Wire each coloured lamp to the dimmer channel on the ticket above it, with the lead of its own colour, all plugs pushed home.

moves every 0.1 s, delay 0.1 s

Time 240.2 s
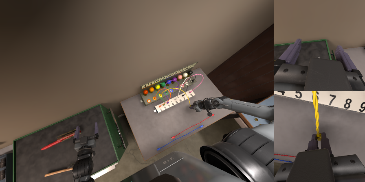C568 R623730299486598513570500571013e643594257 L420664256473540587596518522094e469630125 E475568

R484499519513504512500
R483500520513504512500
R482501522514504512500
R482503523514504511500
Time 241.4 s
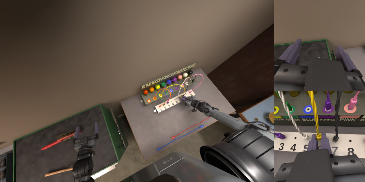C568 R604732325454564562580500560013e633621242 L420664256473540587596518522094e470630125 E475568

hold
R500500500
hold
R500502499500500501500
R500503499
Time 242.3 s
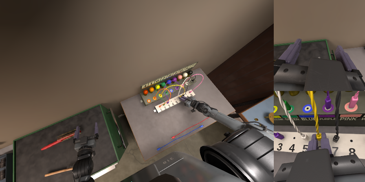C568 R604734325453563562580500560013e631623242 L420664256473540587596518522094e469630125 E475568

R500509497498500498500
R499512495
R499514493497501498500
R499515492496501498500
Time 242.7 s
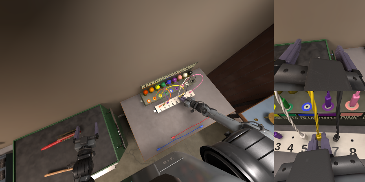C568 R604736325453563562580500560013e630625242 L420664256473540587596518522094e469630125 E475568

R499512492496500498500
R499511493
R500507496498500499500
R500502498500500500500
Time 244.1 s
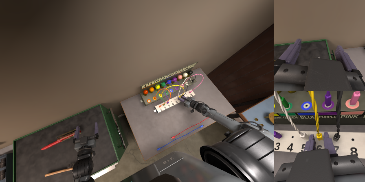C568 R604737324453563562580500560026e629625242 L420664256473540587596518522094e469630125 E475568

hold
hold
hold
R504497494498498498500
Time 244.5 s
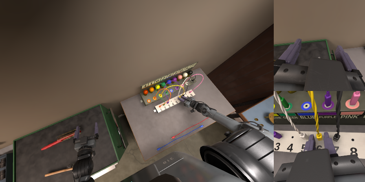C568 R604737325453563562580500560026e629625243 L420664256473540587596518522094e469630125 E475568

R509494488495495496500
R516490483493491494500
R520487480491489492500
R524486479490488491500
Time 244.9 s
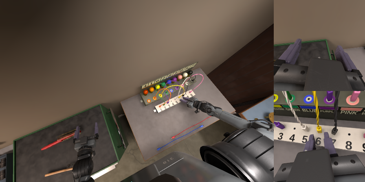C568 R609733318453571552574500568026e635618244 L420664256473540587596518522094e469630125 E475568

R526487479491488490500
R527489480491488490500
R528491481491488490500
R529492483492489489500
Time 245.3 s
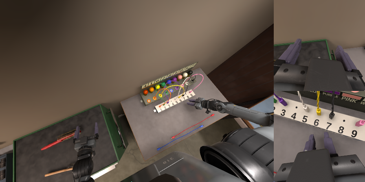C568 R621728309457584532560500580026e642601251 L420664256473540587596518522094e469630125 E475568

R530494483493489489500
R530496483493488489500
R531496485494488488500
R530497486495488488500
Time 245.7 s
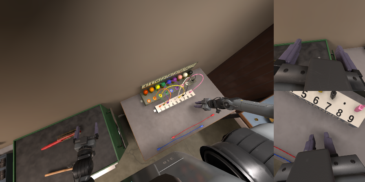C568 R634725302468594516545500589026e644591259 L420664256473540587596518522094e469630125 E475568

R530498486495488487500
R530500486495489487500
R529500488496489487500
R528501488496488487500
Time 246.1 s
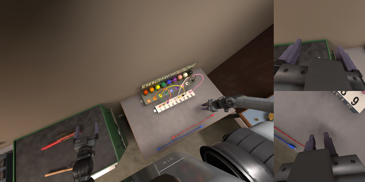C568 R648724295485599505528500596026e643586264 L420664256473540587596518522094e469630125 E475568

R528502489497488487500
R527503489498489486500
R527504489498489486500
R526505491499489487500
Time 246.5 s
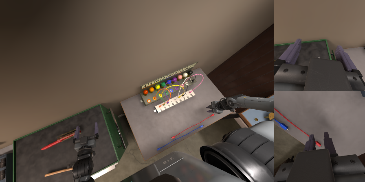C568 R660725290506600500510500599026e643585265 L420664256473540587596518522094e469630125 E475568

R526506490500488486500
R524507491501488486500
R522509492501489487500
R521510493502489487500
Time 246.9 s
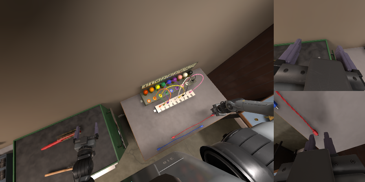C568 R672728286526596502492500600026e643589262 L420664256473540587596518522094e469630125 E475568

R520512493503488486500
R519513493503488486500
R516515494503489487500
R512516496504489487500
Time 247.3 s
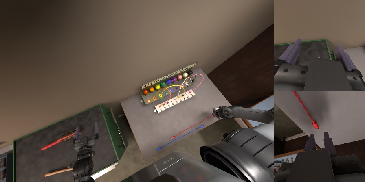C568 R680734284544589512474500596026e643597257 L420664256473540587596518522094e469630125 E475568

R508517497505489488500
R504515498504491490500
R501512499503493493500
R500506501502496496500
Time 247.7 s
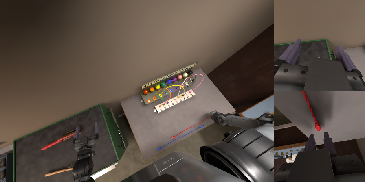C568 R683741282555580524460500591026e639608250 L420664256473540587596518522094e469630125 E475568

hold
hold
hold
R500509499
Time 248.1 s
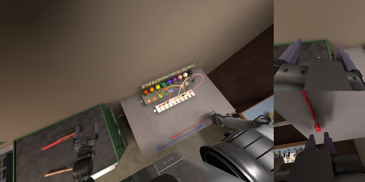C568 R683742282557578527457500591026e638611249 L420664256473540587596518522094e469630125 E475568

R501516499
R499516499501500500500
R500511500
R500506500
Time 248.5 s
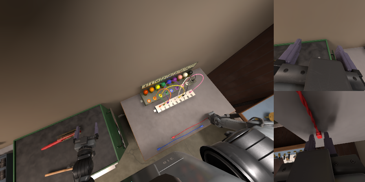C568 R684747282557578527457499590026e634618247 L420664256473540587596518522094e469630125 E475568

R500502500
hold
hold
R500500500500500500474
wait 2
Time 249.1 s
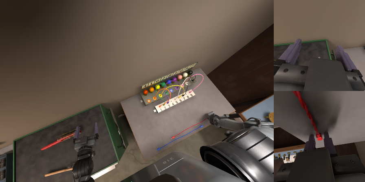C568 R684748282557578527457499590026e633620247 L420664256473540587596518522094e469630125 E475568

hold
hold
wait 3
R499495500498502503500
R497490500496505506500
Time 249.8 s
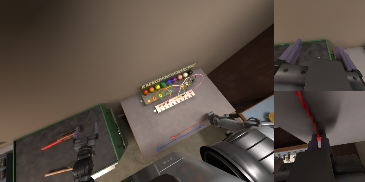C568 R684748282557578527457499590013e633620247 L420664256473540587596518522094e469630125 E475568

R494484502496509509500
R487483502496512512500
R482484503495512514500
R478486504496512514500
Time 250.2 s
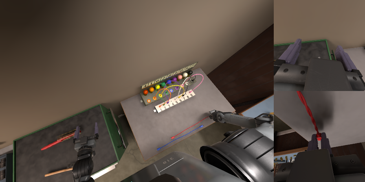C568 R680742282549586516469499595013e639609251 L420664256473540587596518522094e469630125 E475568

R475487504497513514500
R472489504497512514500
R471491505498512515500
R470492505499512515500
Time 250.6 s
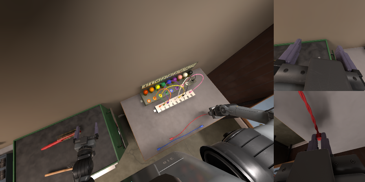C568 R669736284531595504487500599013e642599256 L420664256473540587596518522094e469630125 E475568

R469493505499512514500
R468494505500512514500
R466495506501512515500
R466495506502512514500
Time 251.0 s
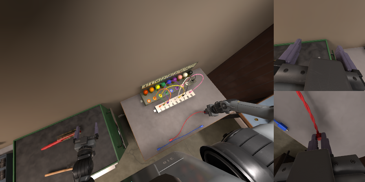C568 R655733286510600500506500600013e643594259 L420664256473540587596518522094e469630125 E475568

R465495507502512514500
R464496507503512514500
R463497508504512514500
R463497508504512514500
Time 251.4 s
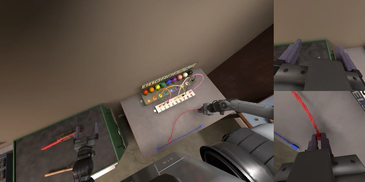C568 R640731290488599503525500597013e644592258 L420664256473540587596518522094e469630125 E475568

R462498510505512513500
R462498510506512513500e501507489
R461499510506512513500
R461499512507512513500
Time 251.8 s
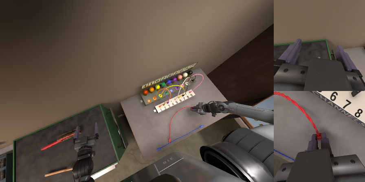C568 R623730294470594514543500590013e644594254 L420664256473540587596518522094e469630125 E475568

R461500514508512512500
R461501514508512511500
R461501516509512511500
R462502518509513511500
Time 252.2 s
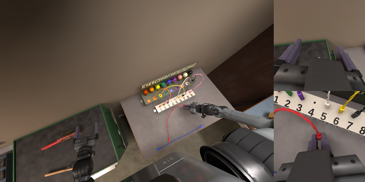C568 R605730300458585531559500581013e643602245 L420664256473540587596518522094e469630125 E475568

R465503519509512511500
R469503521510511510500
R477504520509510508500
R483504518507509506500
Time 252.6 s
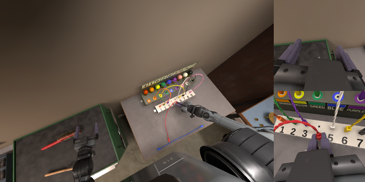C568 R589731309452571551573500568013e636616235 L420664256473540587596518522094e469630125 E475568

R490502514505506504500
R494501509504504502500
R498501505502502501500
hold
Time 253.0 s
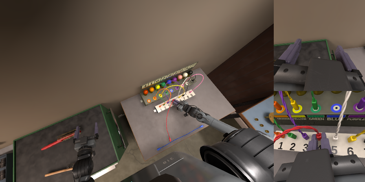C568 R584732315454563562580499560013e630624232 L420664256473540587596518522094e469630125 E475568

hold
hold
hold
R499501499500500501500
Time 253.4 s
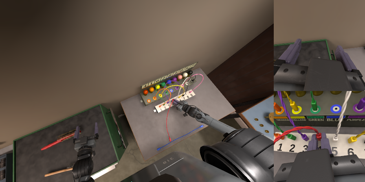C568 R584733315453563562580500560013e630625232 L420664256473540587596518522094e469630125 E475568

R498503499501500501500
R499504500
R500505500
R500505499
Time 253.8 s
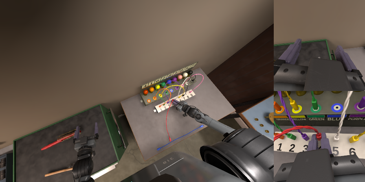C568 R583734315453562563580500560013e629626232 L420664256473540587596518522094e469630125 E475568

R500506498499500499500
R500510497498500499500
R500513495497500498500
R500514493496500498500
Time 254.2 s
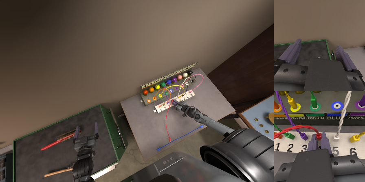C568 R583736315453562563580500560013e628627232 L420664256473540587596518522094e469630125 E475568

R500515492495500498500
hold
R500511492
R500506495498500499500
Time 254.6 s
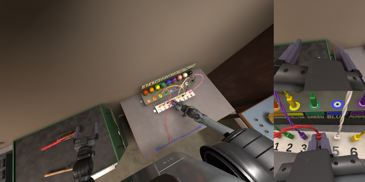C568 R583737315453562563580500560013e627628232 L420664256473540587596518522094e469630125 E475568

R500502498500500500500
R500500498
hold
hold
hold
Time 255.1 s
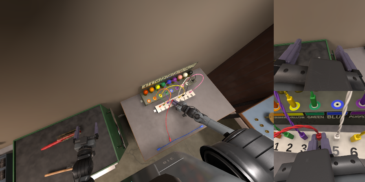C568 R583737315453562563580499560013e627628232 L420664256473540587596518522094e469630125 E475568

R500500499500500500513
hold
hold
hold
hold
